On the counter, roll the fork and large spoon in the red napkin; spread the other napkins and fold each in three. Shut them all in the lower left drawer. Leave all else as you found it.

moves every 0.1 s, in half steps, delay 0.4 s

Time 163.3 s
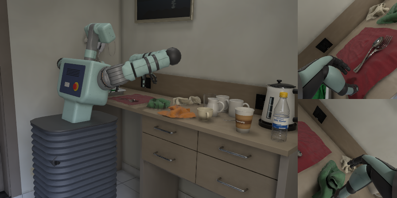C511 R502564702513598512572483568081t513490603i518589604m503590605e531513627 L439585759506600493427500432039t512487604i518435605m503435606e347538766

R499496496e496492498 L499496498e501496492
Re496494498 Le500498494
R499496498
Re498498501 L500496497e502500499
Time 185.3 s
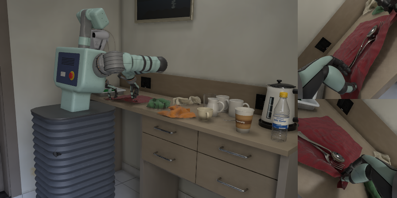C511 R476590723483598493572517568000t513535605i518544606m504538604e516528656 L438598757506600505427508432028t512481604i518440605m503440605e346552759

L497502497
L499502496
Lt502503500
hold
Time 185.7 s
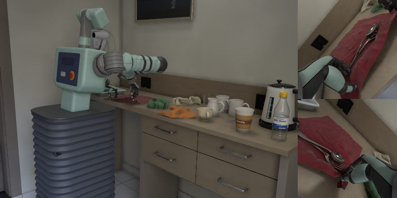C511 R476590723483598493572517568000t513535605i518544606m504538604e516528656 L438599757500600500427500432028t512480604i518440605m503440605e348550761

Lt502504500
Lt501504501
Lt500499501i500503500m500503500
Lt499496500i500505500m500505500
Lt499495500
Lt500494500i500505500m500505500
Lt500495500i500505500m500505500
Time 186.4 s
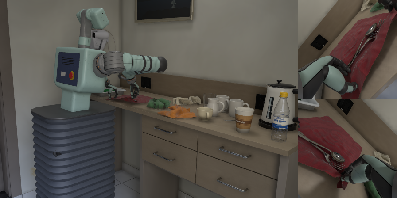C511 R476590723483598493572517568000t513535605i518544606m504538604e516528656 L438599757500600500427500432029t514482604i518440605m503440605e348550761

Lt500495500i500505500m500505500
Lt500495500i500505500m500505500
Lt500494500i500505500m500505500
Lt500494500i500505500m500505500
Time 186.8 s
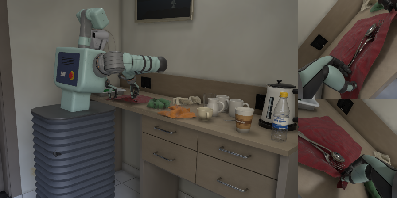C511 R476590723483598493572517568000t513535605i518544606m504538604e516528656 L438599756500600500427500432021t513479605i518445605m503445605e348550761

Lt500494500i500506500m500505500
Lt500494500i500506500m500505500
Lt500494500i500506500m500505500
Lt500493500i500507499m500505500
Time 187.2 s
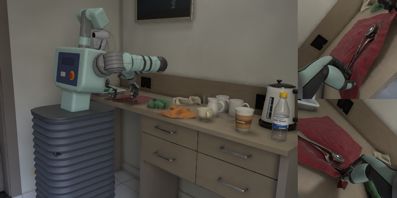C511 R476590723483598493572517568000t513535605i518544606m504538604e516528656 L438599756500600500427500432010t513474605i518451606m503451605e348550761

Lt500492499i500506498m500506500
Lt501489496i499507497m500503498
Lt503476490i498515493m501507496
Lt505466482i496522488m501511493
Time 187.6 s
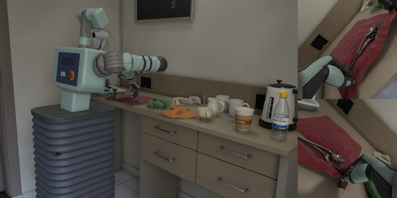C511 R476590723483598493572517568000t513535605i518544606m504538604e516528656 L438599756500600500427500432001t512470605i518456606m503456606e348550761

Lt505464480i497524487m501512493
hold
hold
hold
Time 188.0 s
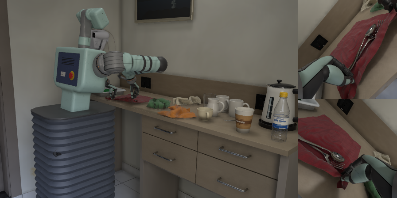C511 R476590723483598493572517568000t513535605i518544606m504538604e516528656 L438599756500600500427500432000t512467605i518458605m503459605e348550761

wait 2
L499500498
L500496500
L502490499
L502484499
L500480497
L502480499500500500500
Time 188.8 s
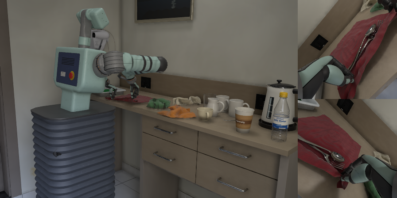C511 R476590723483598493572517568000t513535605i518544606m504538604e516528656 L438599756500600500427500432000t512466605i518460605m504460605e348550761

L503482503494500502500
L502484506487500503500
L504484505484500503500
L505484506484500503500
